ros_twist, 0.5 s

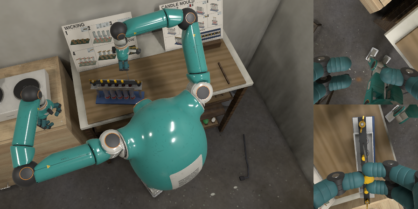R 349 -19 1204, 0 1 -100, -82 58 0, 0, tips 0 -10 128, 12 4 129, -12 7 130. L 325 399 1124, 1 0 -100, 49 -87 0, 32, tips 0 25 129, 12 -24 131, -12 -24 131. Base. Camera -369 249 2193, 40 -25 -88, -55 -84 -2

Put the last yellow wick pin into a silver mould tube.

right_twist: {linear: {x: 0.009, y: -0.004, z: -0.076}, angular: {x: 0.02, y: 0.04, z: 0.00}}
right_gripper: {position: 0.000}
right_thumb: {thumb_x: 0.000, thumb_y: 0.000, thumb_z: 0.000}
right_index: {index_x: 0.000, index_y: 0.000, index_z: 0.000}
right_middle: {middle_x: 0.000, middle_y: 0.000, middle_z: 0.000}
left_twist: {linear: {x: 0.000, y: 0.000, z: 0.000}, angular: {x: 0.00, y: 0.00, z: 0.00}}
left_gripper: {position: 0.032}
left_thumb: {thumb_x: 0.000, thumb_y: 0.000, thumb_z: 0.000}
left_index: {index_x: 0.000, index_y: 0.000, index_z: 0.000}
left_middle: {middle_x: 0.000, middle_y: 0.000, middle_z: 0.000}
cmd_vel: {linear: {x: 0.000, y: 0.000}, angular: {z: 0.000}}
